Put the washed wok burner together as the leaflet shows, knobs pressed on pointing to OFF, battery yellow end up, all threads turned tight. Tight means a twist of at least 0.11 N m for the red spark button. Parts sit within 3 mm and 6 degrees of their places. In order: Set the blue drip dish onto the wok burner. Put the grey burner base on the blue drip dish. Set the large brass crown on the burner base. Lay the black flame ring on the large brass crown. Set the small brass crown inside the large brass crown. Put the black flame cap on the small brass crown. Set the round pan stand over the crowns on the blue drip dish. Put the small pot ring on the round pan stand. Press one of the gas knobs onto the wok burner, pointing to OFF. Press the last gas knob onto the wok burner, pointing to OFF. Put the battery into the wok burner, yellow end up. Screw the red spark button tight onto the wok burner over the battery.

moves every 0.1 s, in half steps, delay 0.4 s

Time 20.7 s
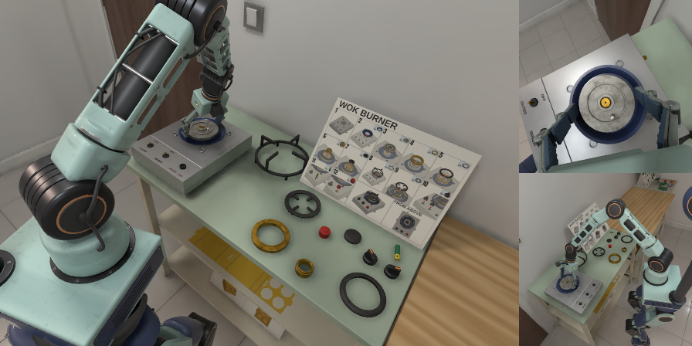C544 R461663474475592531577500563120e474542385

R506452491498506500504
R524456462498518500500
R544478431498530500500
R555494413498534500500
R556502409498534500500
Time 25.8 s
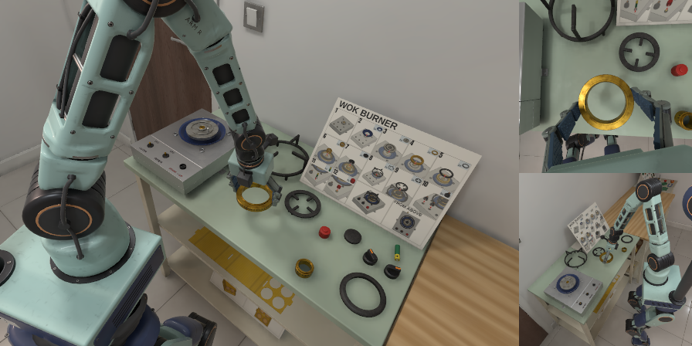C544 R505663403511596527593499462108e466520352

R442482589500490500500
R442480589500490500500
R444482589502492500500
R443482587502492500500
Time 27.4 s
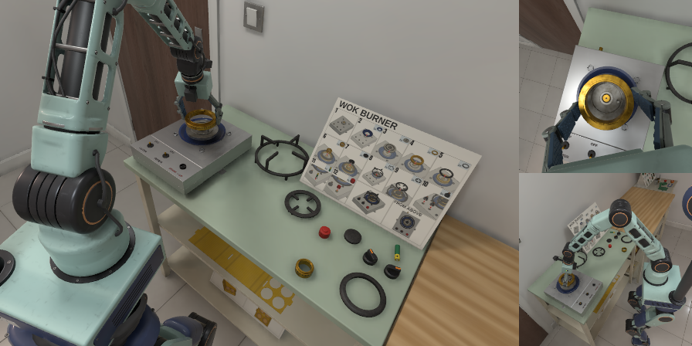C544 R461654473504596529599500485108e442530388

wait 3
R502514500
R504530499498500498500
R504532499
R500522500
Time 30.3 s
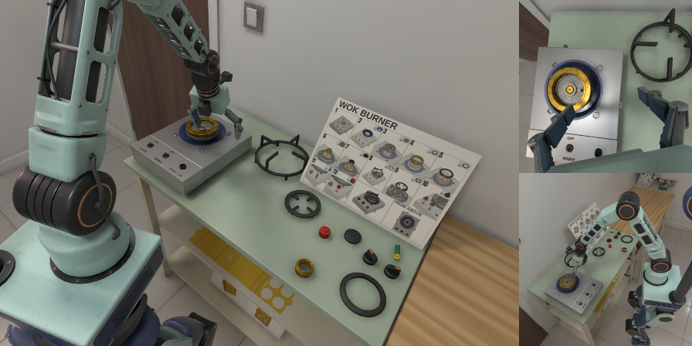C544 R481654451511595528593500463130e447523376

R570512422500520500500
R568512419500520498500
R568512419500520498500
R570512422500520498500
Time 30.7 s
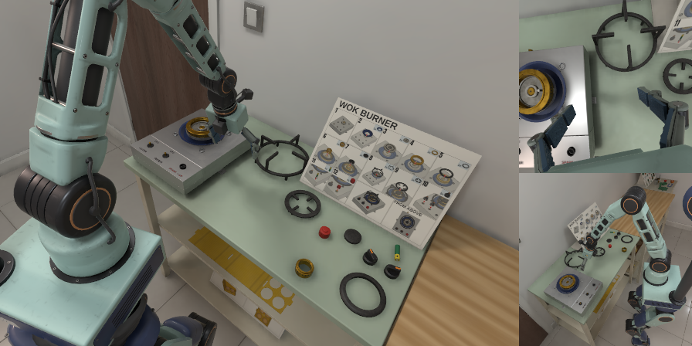C544 R496656433516595526586500449130e453521369

R568514421498518500500
R568514421500520500500
R568512421500520498500
R570512420500520498500
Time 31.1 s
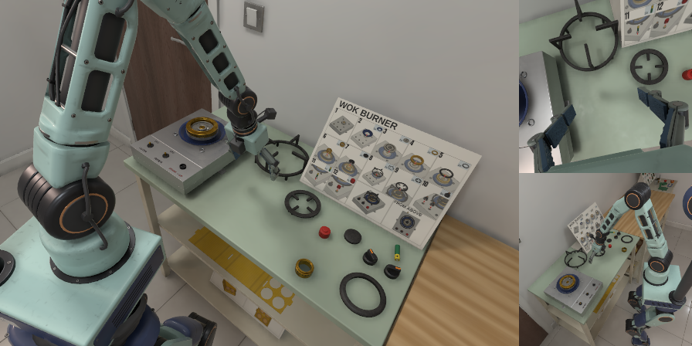C544 R511659416520595525577500437130e460521363

R570512420500520500500
R568512419500520500500
R568510421498520498500
R568512421498520498500
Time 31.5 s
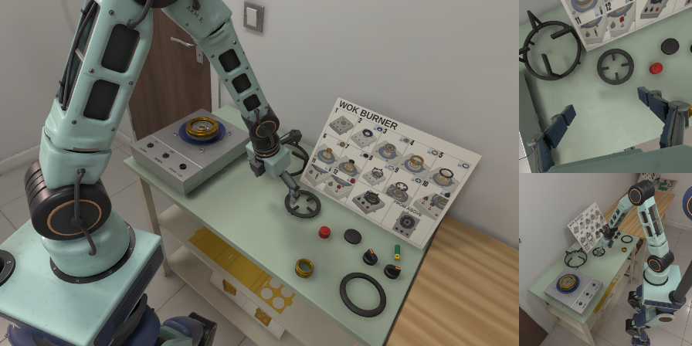C544 R525662398524595522567500426130e469522356

R568512419500520498500
R568512419500520498500
R568512421500518498500
R568512421500520498500e534522482
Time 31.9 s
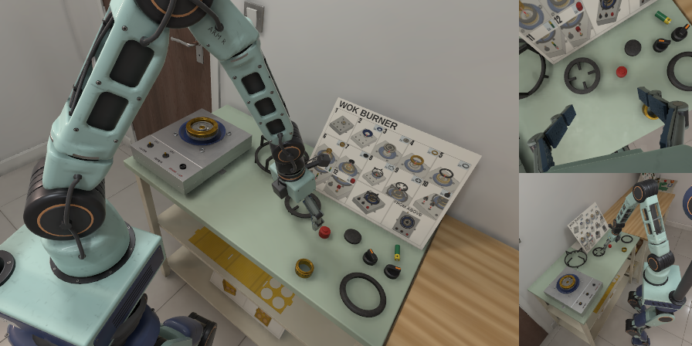C544 R541664381527595518555500417130e477525349

R566514421500520498500e533524486
R565514423498520498500e534528480
R568518421498522498500e537532478
R563522426500520498500e538536481
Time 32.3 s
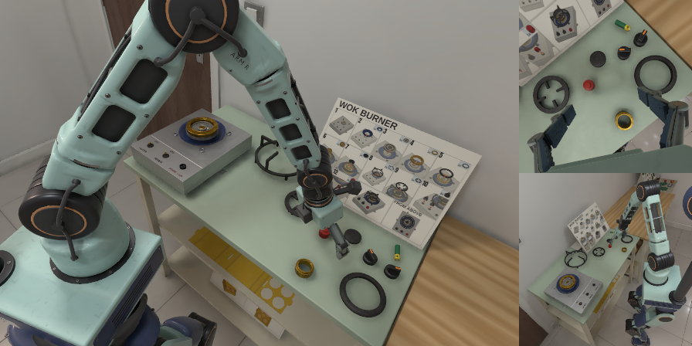C544 R556667363530594514542500409130e485530342

R550524442500516500500e533534486
R532524461500514498500e526526493
R516516481e514514499
Re504504501
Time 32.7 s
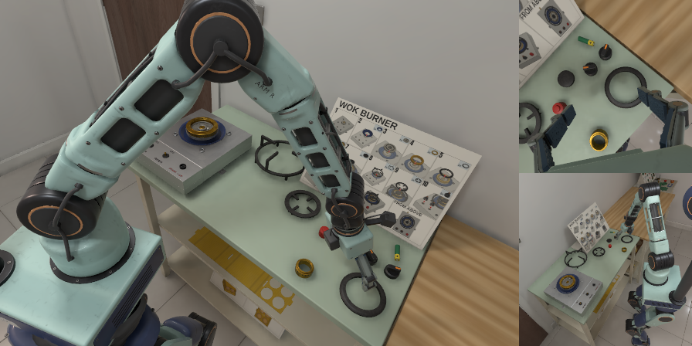C544 R570671346533594509527500404130e493537337

hold
hold
hold
R504524501
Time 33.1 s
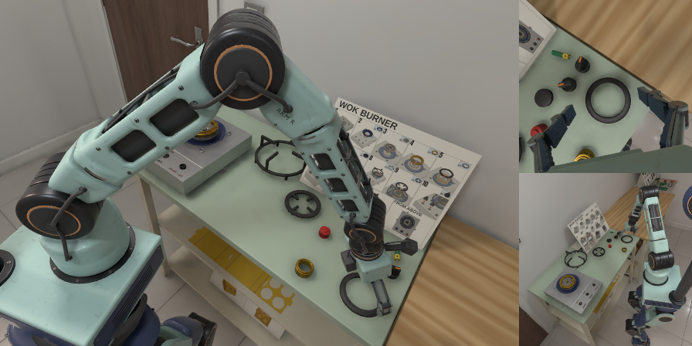C544 R576675338533594507520501402130e497541336

R506546503
R504550503
R502540500500500500460
R500524498500500500460
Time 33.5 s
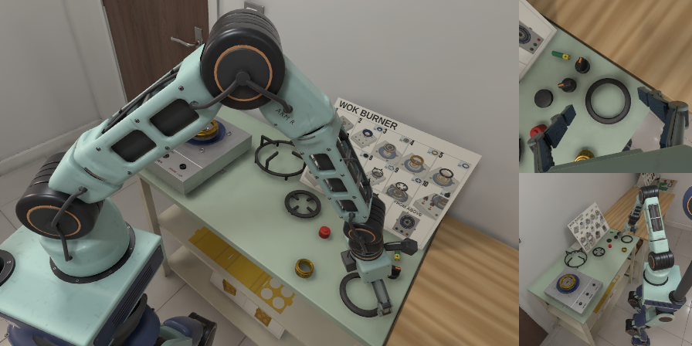C544 R576675339534594507520500402130e497541336

R500510500500500500460
R500502500500500500460
R500504502500500500460
R500504500500500500490
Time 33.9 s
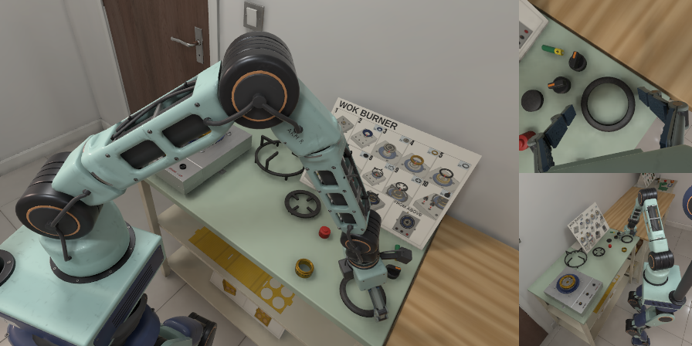C544 R577685339533594507520500402127e503548335

R500506500500500500490
R500506500500500500490
hold
hold
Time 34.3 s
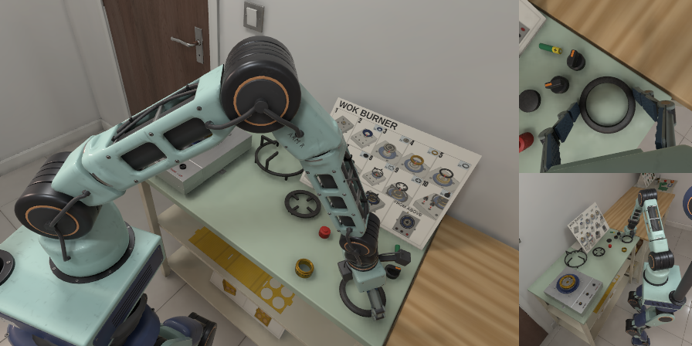C544 R577685339534594507520500402114e502548335

R497480504500498502500
R492458513500494502500
R471444537498488498500
R443452563500480500500
R434462579500478500500
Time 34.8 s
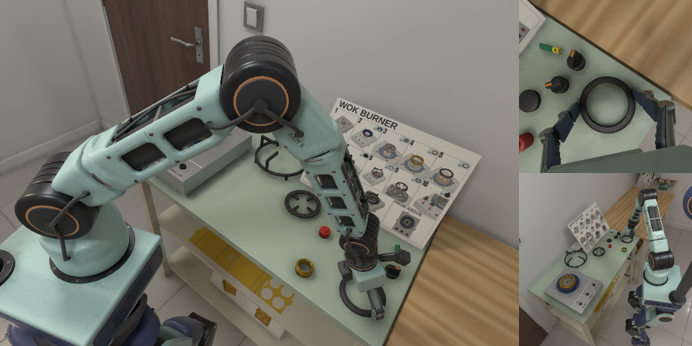C544 R577684339533594507520500402113e502547335

R432472581500478500500
R429478582500478502500
R432482581500480502500
R431482583502480500500
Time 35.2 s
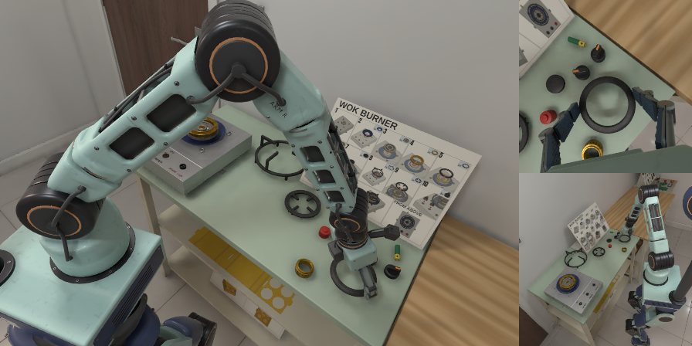C544 R567674351533594511533500405113e493537339

R430482580502480500500
R430482580500480502500
R429484584500480502500
R429484582500480500500
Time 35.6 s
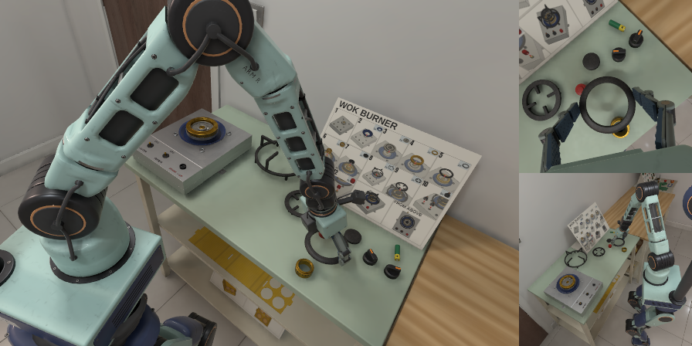C544 R552670369531594516547500412113e484530344

R430484580502480500500
R429482582502478502500
R429482582500478502500
R429482582500480500500
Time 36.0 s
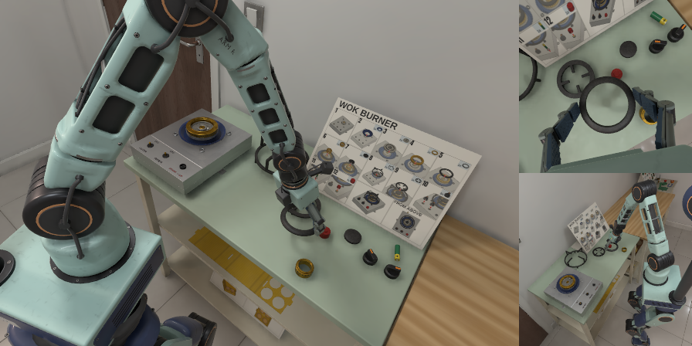C544 R536666387528594520560499420113e476525352

R429484582500480500500
R431484583500480500500
R430482580502480500500
R430482580502480500500
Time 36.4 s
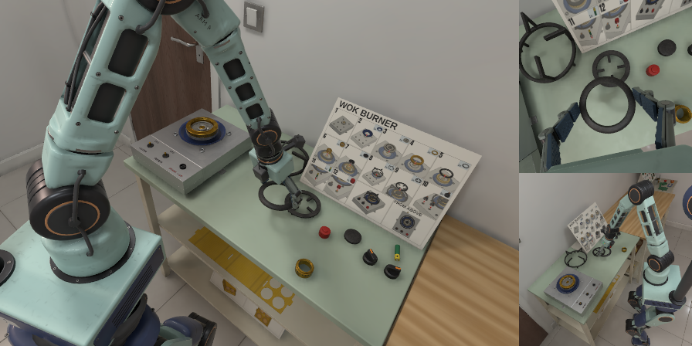C544 R521663405524594524572500431113e466522360

R429482582502480500500
R429482582500480500500
R428482580500480502500
R429482582502480500500
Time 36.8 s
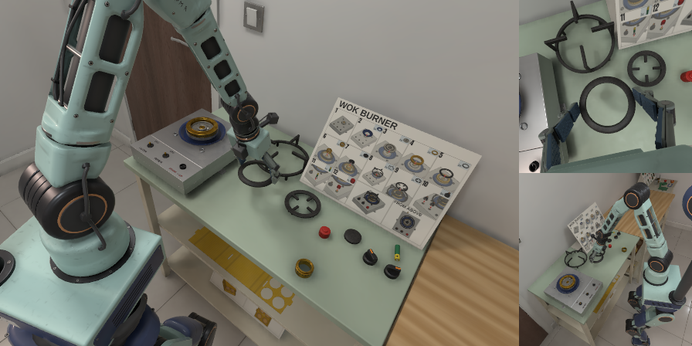C544 R505659423520594528582500442113e457521367

R429484582502478500500
R428484580500478500500
R430484580500480500500
R430484580502480500500
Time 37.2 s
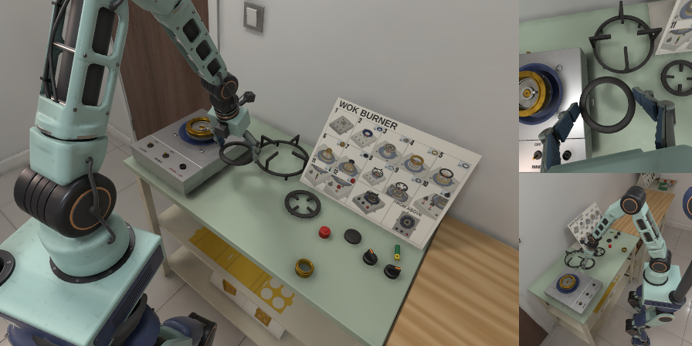C544 R490656441515594531589500455113e449522373

R430486578502480500500
R433488577502480500500
R438494572502480500500
R459504547502486500500
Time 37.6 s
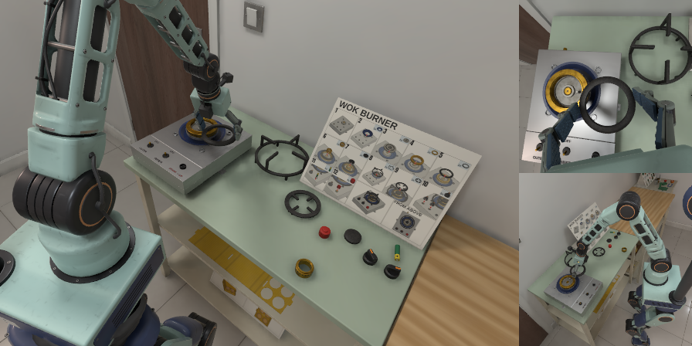C544 R475653459510594532596500470113e443524380

R479512523500492500500
R495510505
R500504500
hold
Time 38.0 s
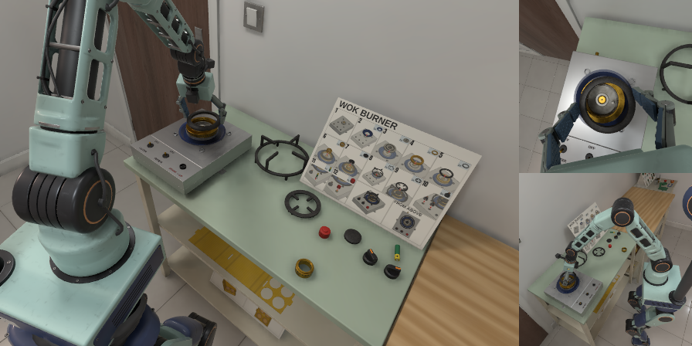C544 R462652474506594534599500484113e440528387

hold
R500500498
hold
hold
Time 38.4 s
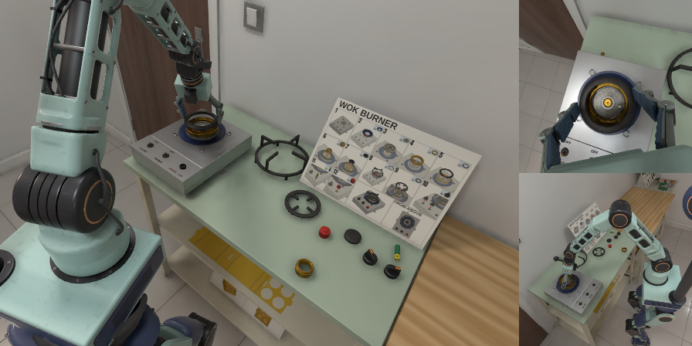C544 R461654475505594534599500485113e440529388

R500498500
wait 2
R502508500
R502516500
R502520500
R500518500
R498510500
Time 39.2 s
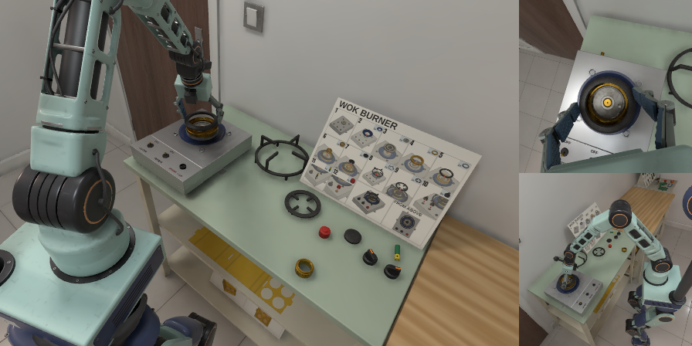C544 R461654475505594534599500485113e440529388

hold
hold
R500502500500500500511
hold
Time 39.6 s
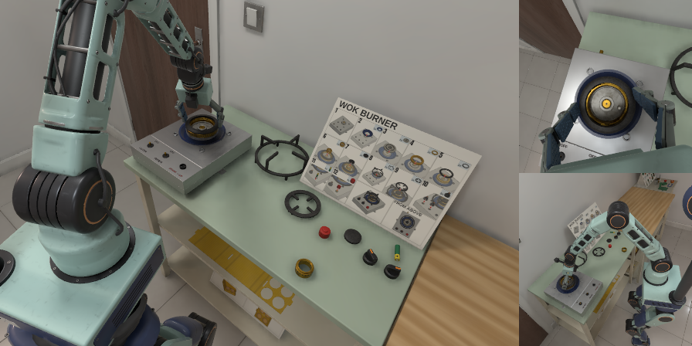C544 R462658475505594534599500485113e441531390

hold
hold
hold
hold
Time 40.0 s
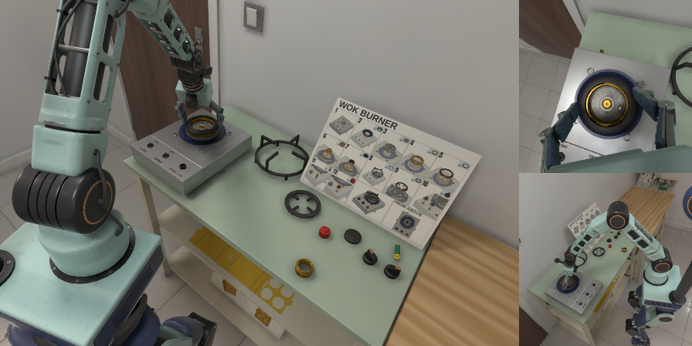C544 R462658475505594534599500485121e441531390

R503476496500502500500
R508454489500508500460
R524456460500518500460
R544476429500526500460
R557494415500526500460
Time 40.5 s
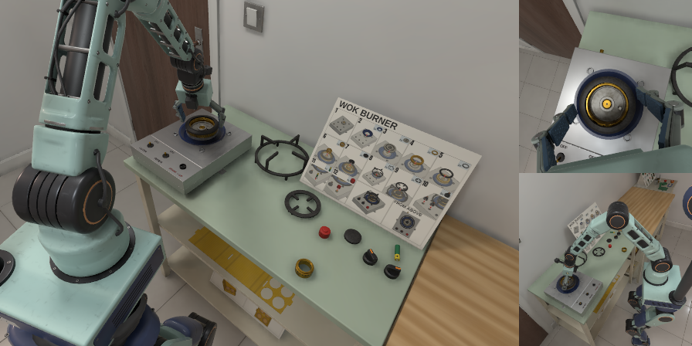C544 R462657475505594534599500484125e441530389

R559506412500524500460
R559512412500524500471
R558512411498526500500
R558512411498524500500
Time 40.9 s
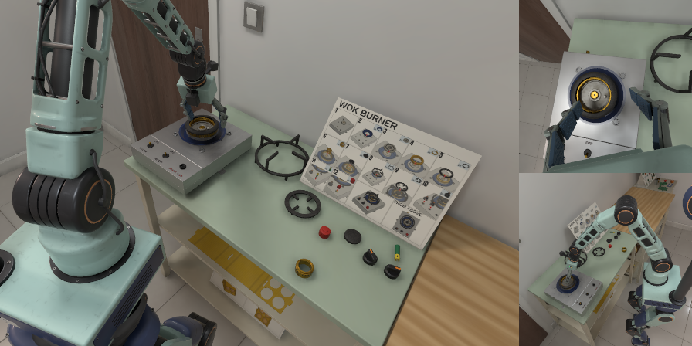C544 R470650462511594533595500468090e439523380

R557512413498524500500
R558512411500524500500
R557512413500524500500
R558512411498524500500
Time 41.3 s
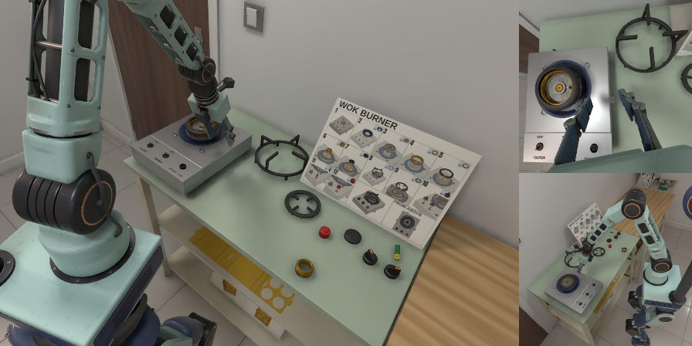C544 R483653442517594530587500451061e442520372

R558514411498524502500
R558514411498524500500
R558512411498524500500
R558512411498524500500
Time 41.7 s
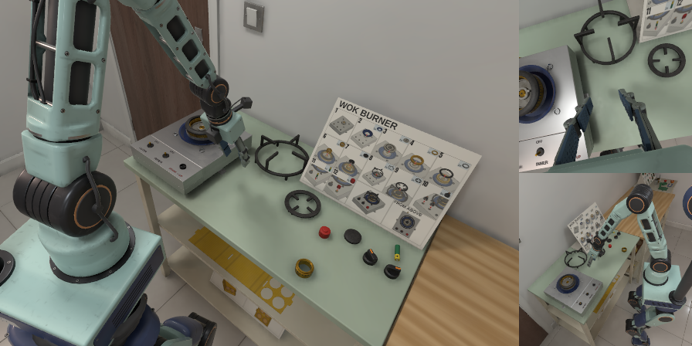C544 R494655425521594528578500438061e445518367

R558512409500524500500
R560512410500524500500
R558512411498524500500
R558514411498524500500
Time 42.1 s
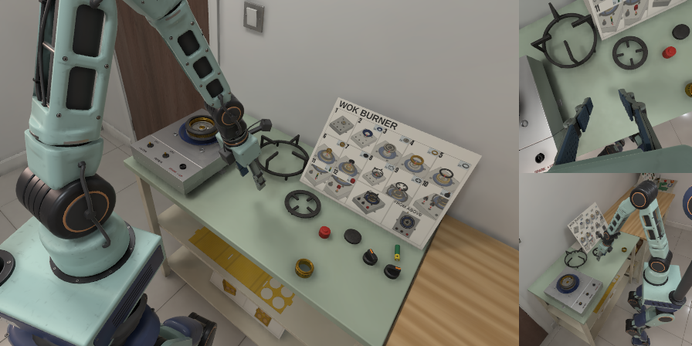C544 R507658403526594522564500423061e453517359

R558512409498524500500
R558512409498524500500
R556512411500524498500
R556516411500526498500
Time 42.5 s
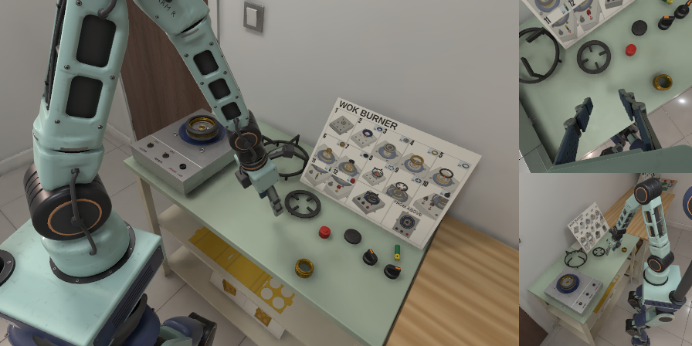C544 R520661383529594517549500413061e461518352

R553520414498526500500
R540526438498522500500
R524530462500516500500
R512520480
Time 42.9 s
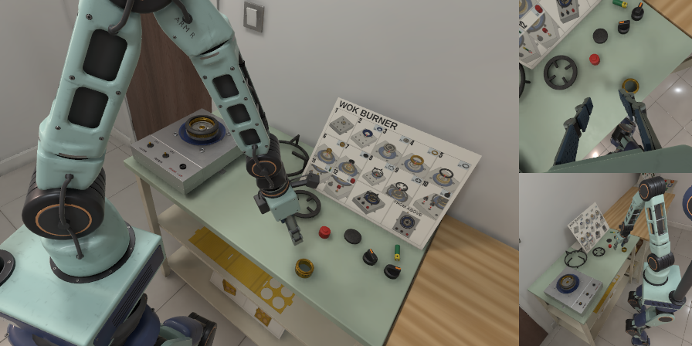C544 R532664363532594511532501405061e470520344

R503506494498504500500
hold
hold
hold
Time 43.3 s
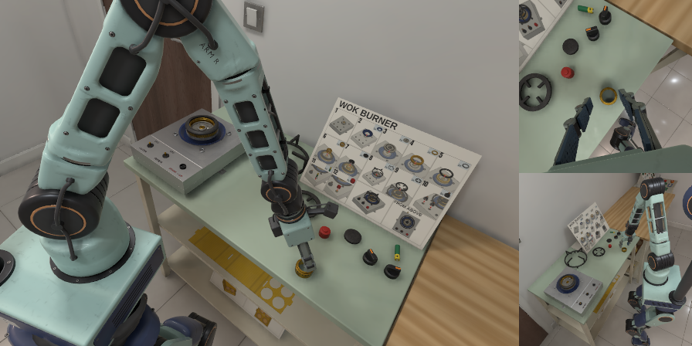C544 R539669354533594507520501402061e477524341

hold
hold
hold
R504526501
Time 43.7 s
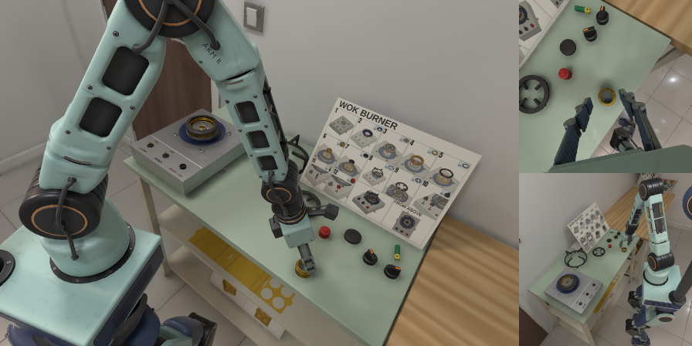C544 R538669353533594506519500402061e477524343

R506550501
R506554499
R502542500502498498460
R500524500502498498460
R500508498500500500460
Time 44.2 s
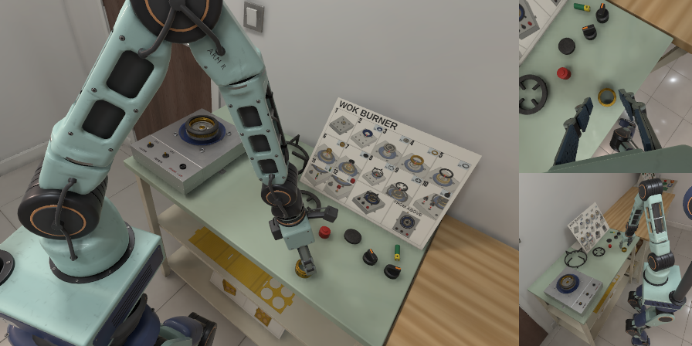C544 R539674354533594506519500402061e482527343

R500500500500500500460
R500500502500500500490
R500500500500500500490
R500500500500500500490
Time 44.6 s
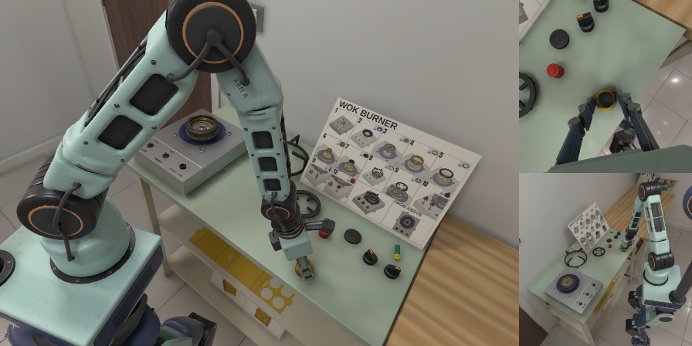C544 R539680354533594507520500402047e487532340

hold
hold
hold
R497474504500498500500
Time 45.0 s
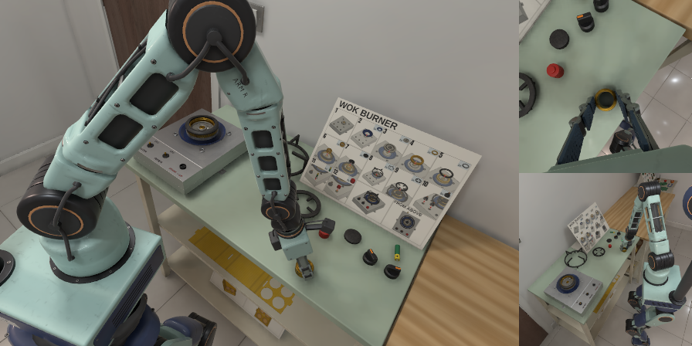C544 R539680354533594507520500402047e487532340

R492450513500492500500
R472442541500482500500
R454450571500474500500
R443458587500472500500
R440464590500472500500
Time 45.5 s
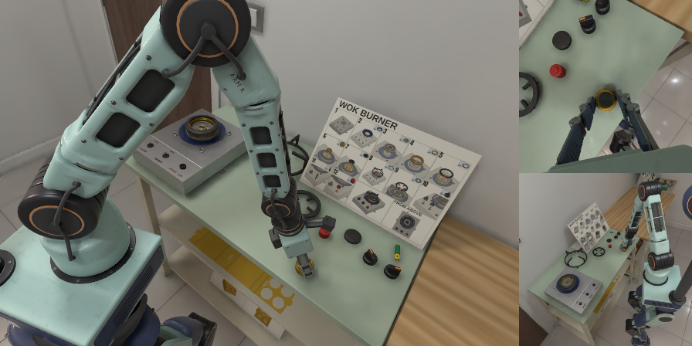C544 R539675355533594508522500403047e483528341

R440470590500472500500
R440472590500472500500
R440474590500474500500
R440476592502474502500
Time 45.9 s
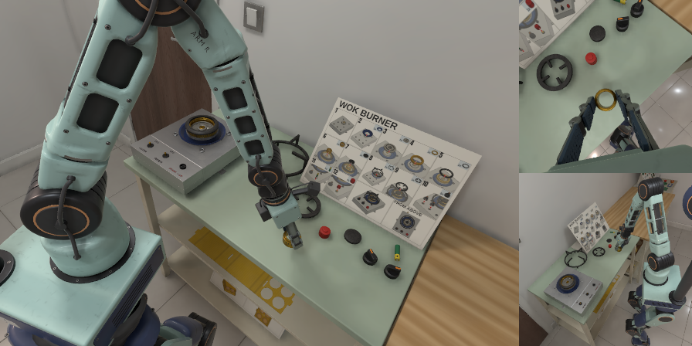C544 R527665372531594514542500409047e469521347

R440476592502474502500
R440474590500474500500
R440474590500474500500
R440474592502474500500
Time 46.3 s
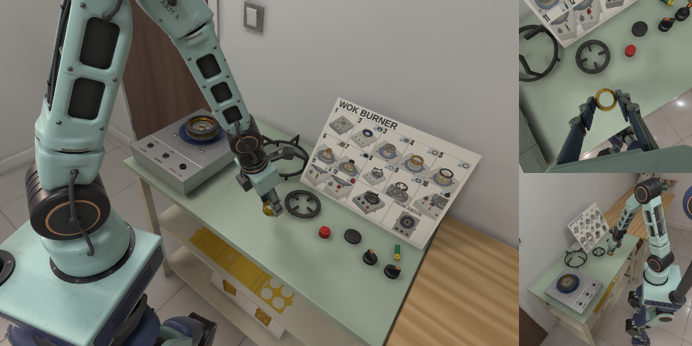C544 R514660392528594520559500419047e458517354

R440474592502474500500
R438474590502472500500
R439474588502474500500e474502519
R438474590500474500500e476504522
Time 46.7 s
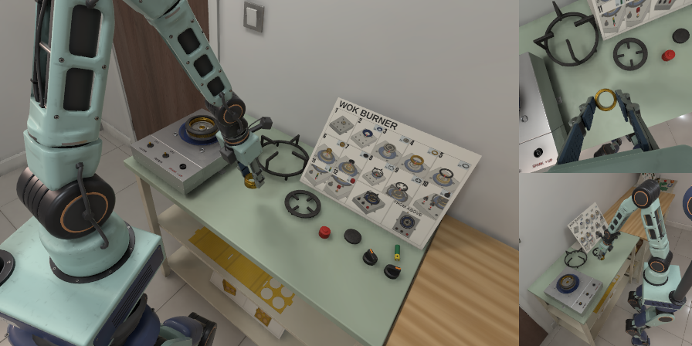C544 R501654412523594525574500433047e449516360

R438476592500474500500e483506523
R442476589502474500500e488508522
R440476590502472500500
R438478590502472500500
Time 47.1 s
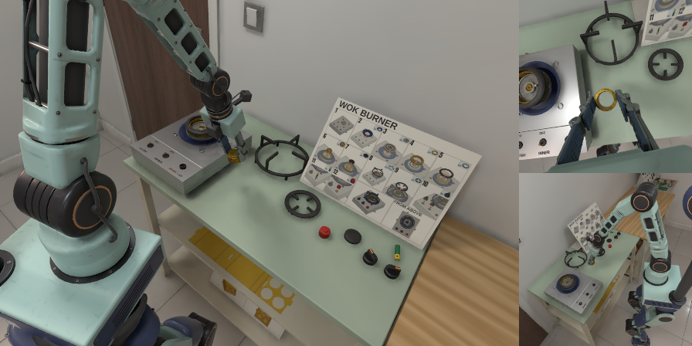C544 R488649432518594529586500449047e443516364

R438482590502472500500
R438488590502470500500
R443506585500468500500
R451522574500468500500
